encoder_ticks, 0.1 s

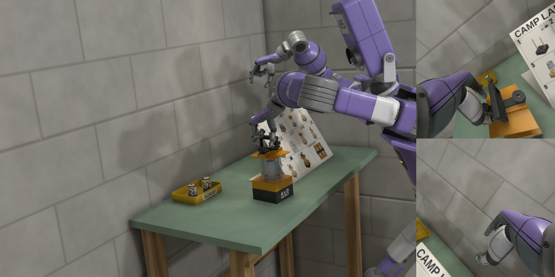R joints 114 79 -36 119 -114 98 -136, 465 -394 381, 32 -11 -94, 89 -30 34, 28, tips 16 17 124, 15 77 126, 6 44 74, -10 40 66. L joints 142 22 -97 110 77 -66 66, 487 -67 210, 0 0 -100, -88 48 0, 22, tips 15 -21 125, 15 -73 125, 6 -43 74, -10 -40 66. Torso joints 388. Base. Camera 588 1597 643, 5 -97 -23, -99 -3 -11
3349,2947,1635,3397,745,3161,505,28,16,17,124,15,77,126,6,44,74,-10,40,66,3666,2293,942,3296,2919,1292,2800,22,15,-21,125,15,-73,125,6,-43,74,-10,-40,66,388,0,0,2048

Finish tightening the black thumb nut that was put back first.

3348,2947,1635,3398,745,3161,505,28,16,17,124,15,77,126,6,44,74,-10,40,66,3706,2293,977,3263,2988,1263,2754,23,15,-19,125,15,-74,125,6,-43,75,-10,-40,65,388,0,0,2048
